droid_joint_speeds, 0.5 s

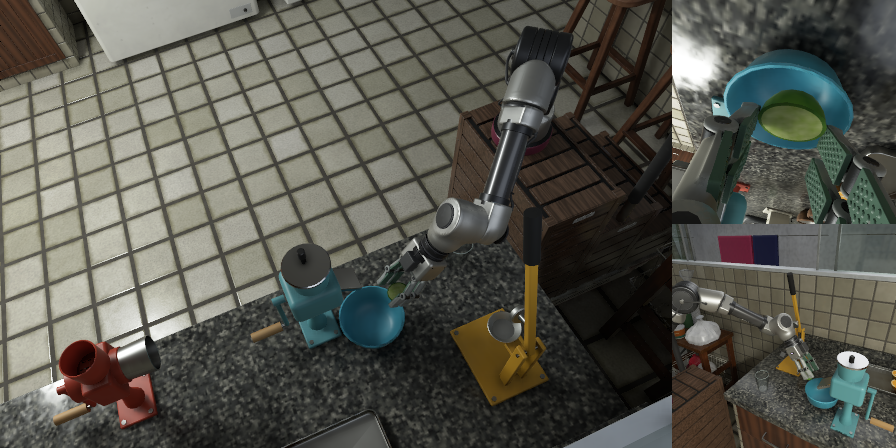R joints -44 34 89 -42 37 73, 896 322 147, 59 0 -81, -1 100 0, 50. Camera 1113 771 1220, -13 -53 -84, -92 38 -10

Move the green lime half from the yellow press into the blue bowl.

[0.10, 0.31, -0.19, -0.09, -0.14, 0.05, 0.57]
